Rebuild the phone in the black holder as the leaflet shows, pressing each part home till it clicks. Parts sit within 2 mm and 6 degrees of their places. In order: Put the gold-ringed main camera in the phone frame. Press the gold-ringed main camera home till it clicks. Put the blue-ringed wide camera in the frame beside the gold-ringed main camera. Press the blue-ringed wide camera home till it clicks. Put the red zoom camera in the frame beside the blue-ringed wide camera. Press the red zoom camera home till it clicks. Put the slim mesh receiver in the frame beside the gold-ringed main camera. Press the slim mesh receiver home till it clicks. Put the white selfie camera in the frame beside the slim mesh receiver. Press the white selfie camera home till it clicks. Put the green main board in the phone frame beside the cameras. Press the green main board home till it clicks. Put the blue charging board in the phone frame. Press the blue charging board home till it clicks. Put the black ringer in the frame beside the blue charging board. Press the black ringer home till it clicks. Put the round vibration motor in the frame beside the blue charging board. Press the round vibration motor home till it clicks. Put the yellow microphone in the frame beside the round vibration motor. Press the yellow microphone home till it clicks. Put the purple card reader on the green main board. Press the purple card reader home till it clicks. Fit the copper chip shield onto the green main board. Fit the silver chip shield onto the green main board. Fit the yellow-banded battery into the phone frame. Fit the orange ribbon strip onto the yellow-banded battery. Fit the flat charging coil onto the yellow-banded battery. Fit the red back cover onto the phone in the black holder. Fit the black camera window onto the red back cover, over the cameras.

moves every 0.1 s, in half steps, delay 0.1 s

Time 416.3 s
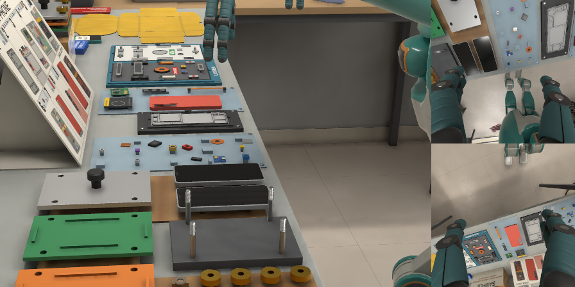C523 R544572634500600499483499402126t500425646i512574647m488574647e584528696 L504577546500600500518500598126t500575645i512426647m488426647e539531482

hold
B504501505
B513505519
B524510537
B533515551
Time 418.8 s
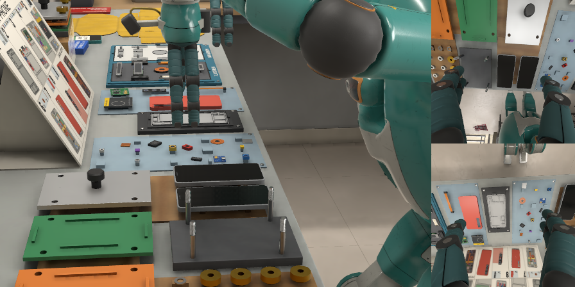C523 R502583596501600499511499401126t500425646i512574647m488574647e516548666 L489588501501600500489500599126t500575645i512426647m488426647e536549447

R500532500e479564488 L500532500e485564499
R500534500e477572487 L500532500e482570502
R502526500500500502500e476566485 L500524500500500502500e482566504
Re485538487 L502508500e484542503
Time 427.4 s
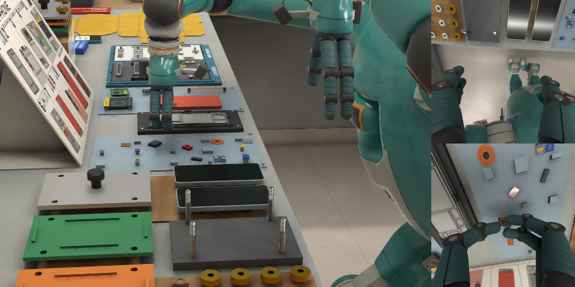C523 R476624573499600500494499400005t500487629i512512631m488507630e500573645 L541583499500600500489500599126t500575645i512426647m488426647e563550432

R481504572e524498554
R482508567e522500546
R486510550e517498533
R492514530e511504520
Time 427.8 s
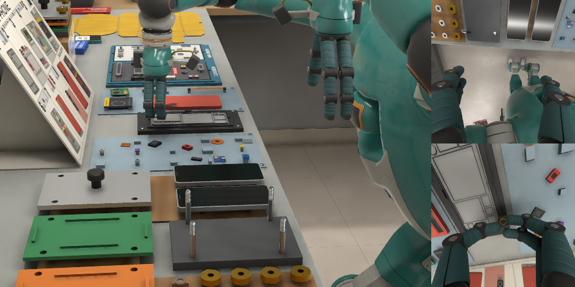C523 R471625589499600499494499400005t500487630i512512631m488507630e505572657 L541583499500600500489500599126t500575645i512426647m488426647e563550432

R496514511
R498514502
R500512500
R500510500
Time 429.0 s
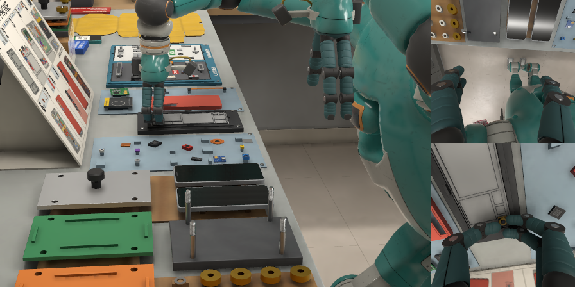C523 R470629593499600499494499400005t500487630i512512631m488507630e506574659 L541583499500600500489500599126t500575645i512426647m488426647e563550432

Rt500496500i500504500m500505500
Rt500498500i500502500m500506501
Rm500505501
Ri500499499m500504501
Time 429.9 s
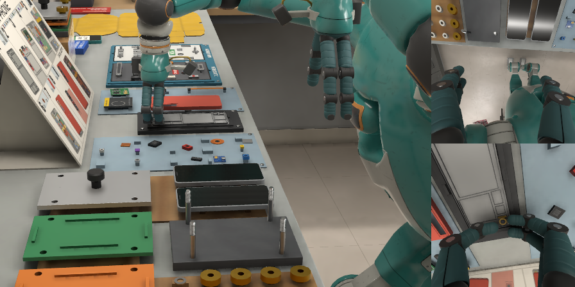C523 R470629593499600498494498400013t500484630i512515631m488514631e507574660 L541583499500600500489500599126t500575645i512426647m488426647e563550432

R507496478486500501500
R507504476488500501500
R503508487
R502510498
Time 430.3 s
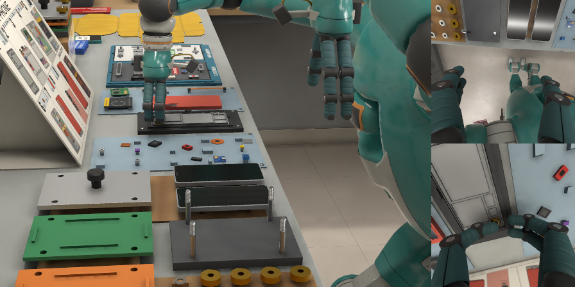C523 R471628589499599490494490401013t500484630i512515631m488514631e508575662 L541583499500600500489500599126t500575645i512426647m488426647e563550432

R500514500
R500516500
R500520500 L498500500
R500520498t500498503
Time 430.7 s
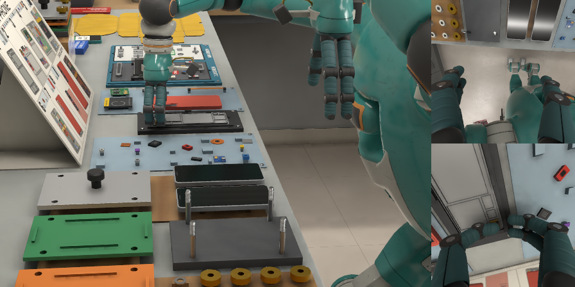C523 R471629589498599489494489401012t500485627i512515631m488514631e508575662 L541583499500600500489500599126t500575645i512426647m488426647e563550432

R500518498
Rt500497505
Rt500497506
R501518496t500496507
hold
R499518496498498498500t500495508
R500520498t500495508
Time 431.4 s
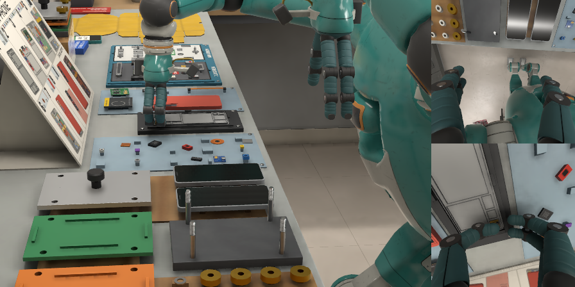C523 R471630589498599490494490401012t500486627i512515631m488514631e508576662 L541583499500600500489500599126t500575645i512426647m488426647e563550432

Rt500495508
R500512498t500494508
R499498496
R507486492500494498500t500493507
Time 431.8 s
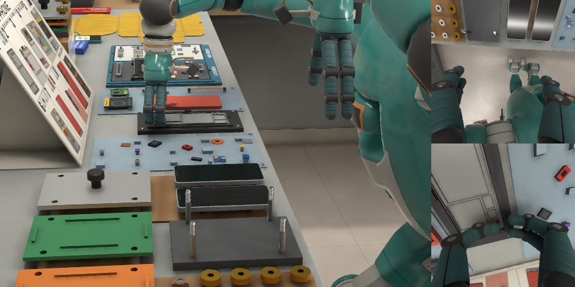C523 R471629589498599489494489401012t500486629i512515631m488514631e508575662 L541583499500600500489500599126t500575645i512426647m488426647e563550432

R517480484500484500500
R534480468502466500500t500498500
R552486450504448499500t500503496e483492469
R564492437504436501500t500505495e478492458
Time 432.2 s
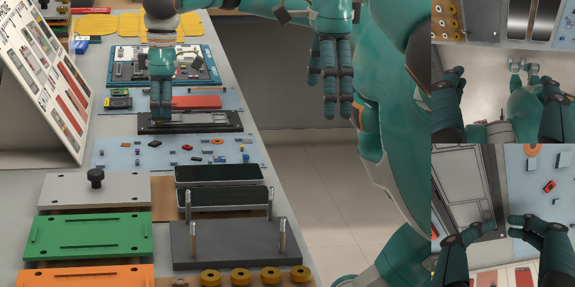C523 R475625585500599490508490401018t500479635i512515631m488514631e506574659 L541583499500600500489500599126t500575645i512426647m488426647e563550432

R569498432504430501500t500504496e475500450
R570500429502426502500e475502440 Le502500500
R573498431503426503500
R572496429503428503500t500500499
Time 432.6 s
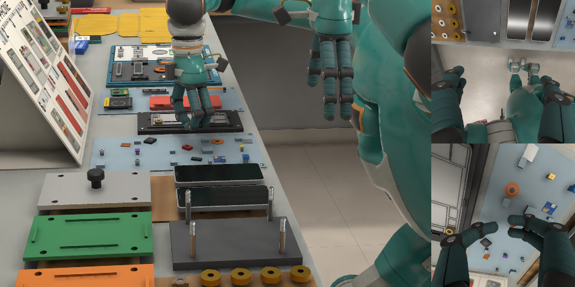C523 R491625571503600494557494418013t500484630i512515631m488514631e501574648 L541583499500600500489500599126t500575645i512426647m488426647e563551432

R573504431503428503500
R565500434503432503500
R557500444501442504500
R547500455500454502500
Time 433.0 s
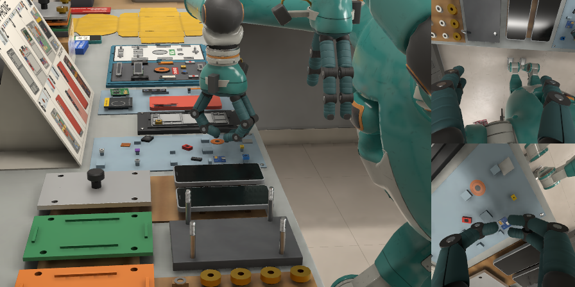C523 R506625556501600499592498460013t500484629i512515631m488514631e496574631 L541583499500600500489500599126t500575645i512426647m488426647e563550432

R534500468500466502500
R520500481500480500500
R510502490500490500500
R505500495500494500500
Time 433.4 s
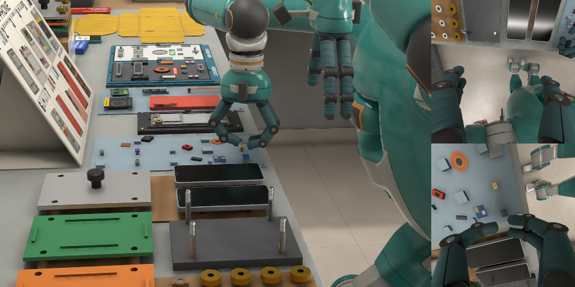C523 R514625549500600499599500486013t500484629i512515631m488514631e496574622 L541583499500600500489500599126t500575645i512426647m488426647e563550432

hold
hold
R500500500
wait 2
R499514506e500498510
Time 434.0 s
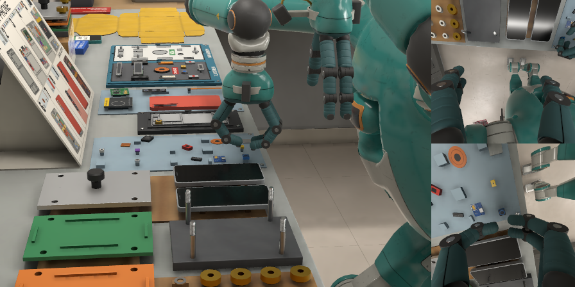C523 R515625548500600499599500489013t500484629i512515631m488514631e496574621 L541583499500600500489500599126t500575645i512426647m488426647e563550432

R500526510e500506516
R500524508500498500500e500514508
R500518502
R500512500
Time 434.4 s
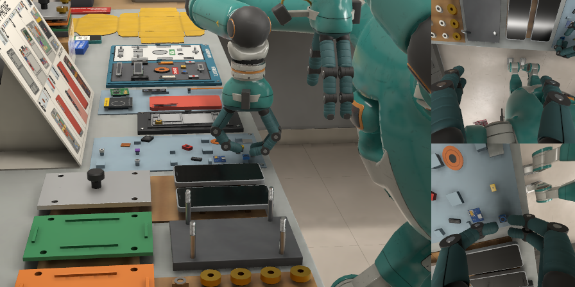C523 R515629550500600499599500489013t500484629i512515631m488514631e496576622 L541583499500600500489500599126t500575645i512426647m488426647e563550432

R500508500
hold
R500502500
R500502500
hold
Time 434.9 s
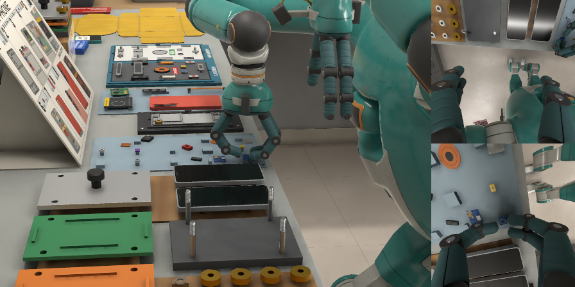C523 R515631549500600499599500489013t500484629i512515631m488514631e495577622 L541583499500600500489500599126t500575645i512426647m488426647e563550432

hold
Rt500504500i500496500m500496500
Rt500505500i500495500m500495500
Ri500495500m500495500
Rt500504500i500495500m500495500
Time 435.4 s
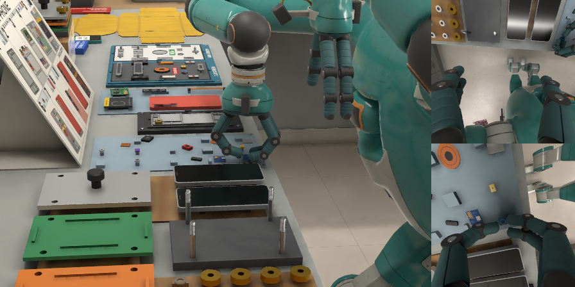C523 R515631549500600499599500489008t500487629i512512631m488512631e495577622 L541583499500600500489500599126t500575645i512426647m488426647e563550432

Rt500499500i500499500m500495500
Rm500495500
Rt500501498i500498498m500500499
Rt500504498i500496498m500499498
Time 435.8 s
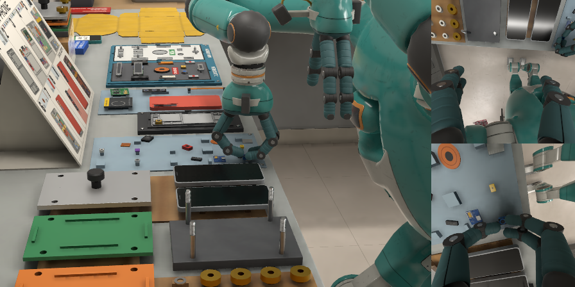C523 R515631549500600499599500489004t500487630i512511631m488507631e495577622 L541583499500600500489500599126t500575645i512426647m488426647e563550432

hold
hold
R500490500
R497480505i500495498
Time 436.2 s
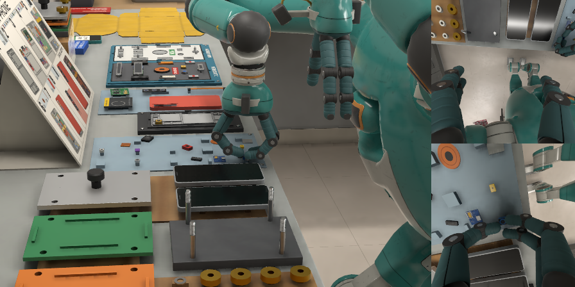C523 R515631549500600499599500489003t500488630i512511631m488506629e495577622 L541583499500600500489500599126t500575645i512426647m488426647e563550432

R482474520500500502500
R465476538
R450482554498498502500
R442490564501498504500
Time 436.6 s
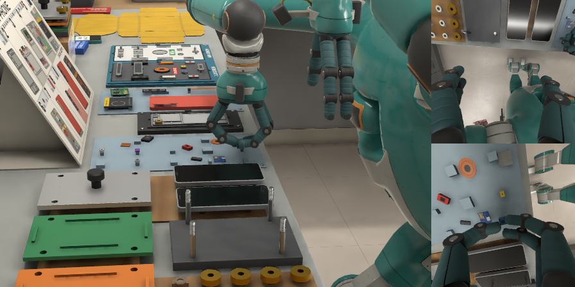C523 R511626554499600500599501489003t500488629i512511632m488506629e496575628 L541583499500600500489500599126t500575645i512426647m488426647e563550432

R439496569501498504500
R439498569501498504500
R441500568501500504500
R441500566501500504500e524492560
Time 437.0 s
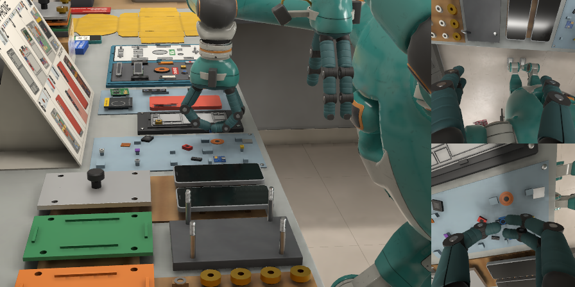C523 R498624568497600499600503491003t500488629i512511632m488506629e499574644 L541583499500600500489500599126t500575645i512426647m488426647e563550432

R439502567501498504500
R441502566501498504500
R446504561501498504500
R452506553501498504500
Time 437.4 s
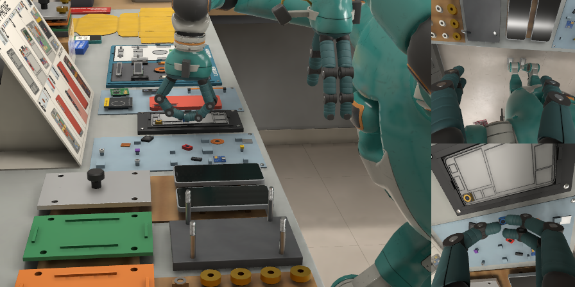C523 R484624583494600499600506492003t500488629i512511632m488506629e505574657 L541583499500600500489500599126t500575645i512426647m488426647e563550432

R465510538
R478514523
R492516510500500502500
R498514502
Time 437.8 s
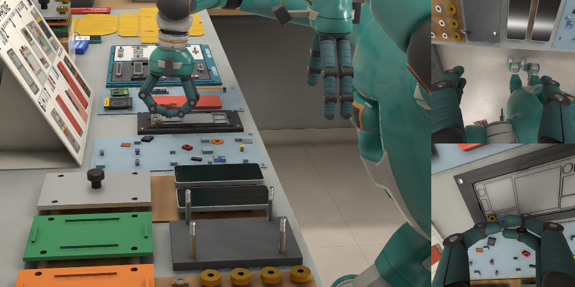C523 R476627592492600499599507493003t500488629i512511632m488506629e508575662 L541583499500600500489500599126t500575645i512426647m488426647e563550432

R500512500
R500508500
R500504500
R500502500
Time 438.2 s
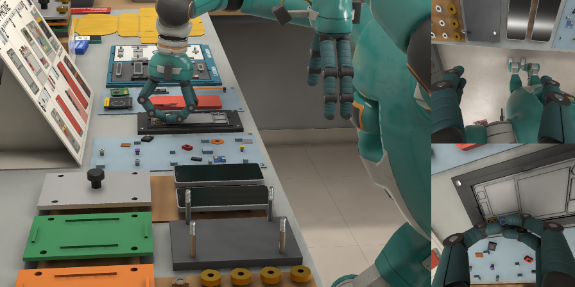C523 R476629592492600499599508493003t500488630i512511632m488506629e508576663 L541583499500600500489500599126t500575645i512426647m488426647e563550432

hold
hold
Rt500502499i500496497
Rt500501500i500498499
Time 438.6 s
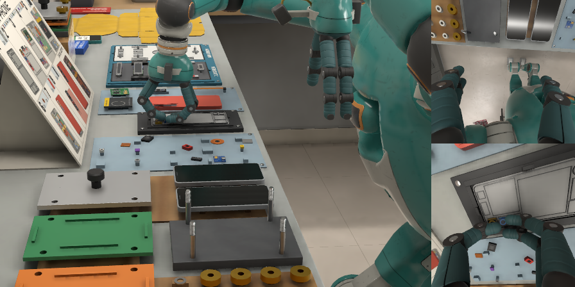C523 R476629592492600499599508493003t500488630i512511632m488506629e508576663 L541583499500600500489500599126t500575645i512426647m488426647e563550432

Rt500499500i500501500m500501500
Rt500498500i500503500m500502500
Rt500496500i500504500m500504500
Rt500497500m500507501
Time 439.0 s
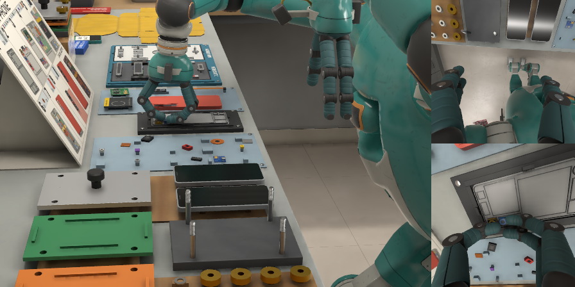C523 R476629592492600499599508493005t500487630i512512632m488507629e508576663 L541583499500600500489500599126t500575645i512426647m488426647e563550432

hold
Ri500500499m500505501
Ri500500499
hold
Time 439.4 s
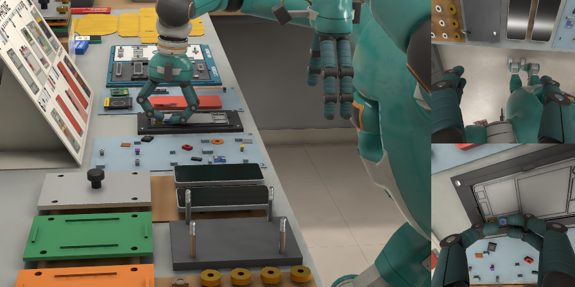C523 R476629592492600499599508493012t500485630i512514631m488514630e508576663 L541583499500600500489500599126t500575645i512426647m488426647e563550432

R500498500500500498500
R500494500500500492500
R502490500499500484500
R513494503497500478500
R522500507499500476500
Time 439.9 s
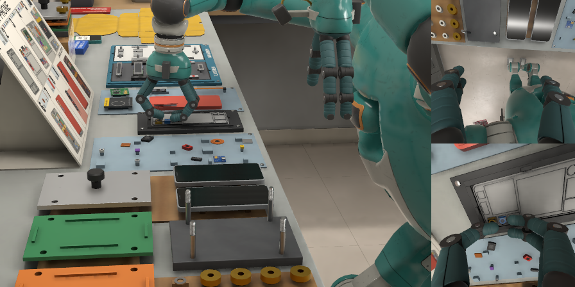C523 R476628592498600499600502493013t500484630i512514631m488514630e508576662 L541583499500600500489500599126t500575645i512426647m488426647e563550432

R518506506499500484500
R507510503501500494500
R500514500
R500518500
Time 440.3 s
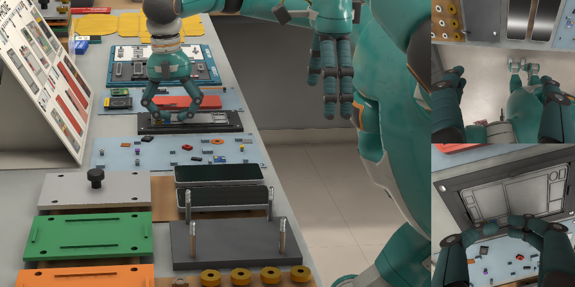C523 R480629593510599498599490493012t500485629i512514631m488514630e508577662 L541583499500600500489500599126t500575645i512426647m488426647e563550432

R502522500
R504524501500500498500e500502500
R504522501t500498504
R504522501t500497505
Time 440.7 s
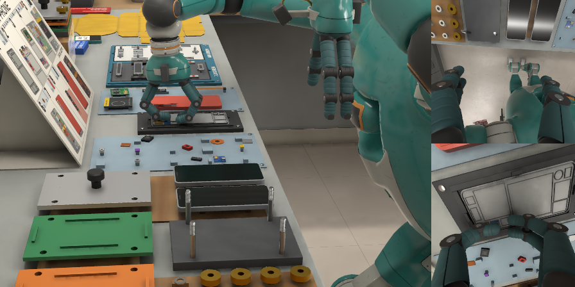C523 R479630593509600498599491493010t500487626i512514631m488514630e508577662 L541583499500600500489500599126t500575645i512426647m488426647e563550432

Rt500496506
Rt500495507
R506522501
Rt500494508
R506520501t500494508
R506504501t500493509
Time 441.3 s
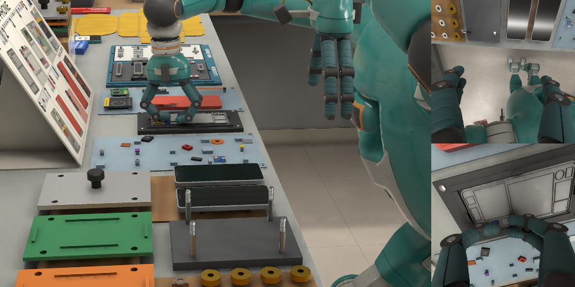C523 R479630593508600497599492493010t500487626i512514631m488514630e508577662 L541583499500600500489500599126t500575645i512426647m488426647e563550432

R506488499501498496500t500493509
R506480489502488498500t500494507
R508476472500476502500
R516480449499458504500t500502497
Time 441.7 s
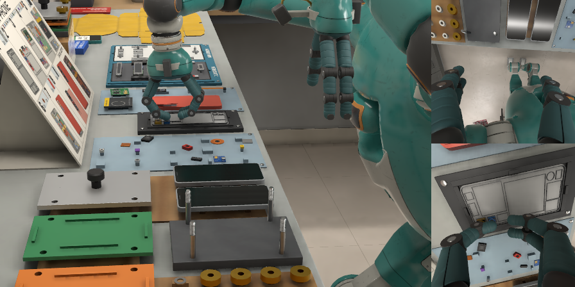C523 R480627592509600499600491499017t500480635i512514631m488514630e507576661 L541583499500600500489500599126t500575645i512426647m488426647e563550432

R522490434499442506500t500504494
R523496427499436506500
R523498425497436507500t500502497e475502442
R522502432495440507500e481502449
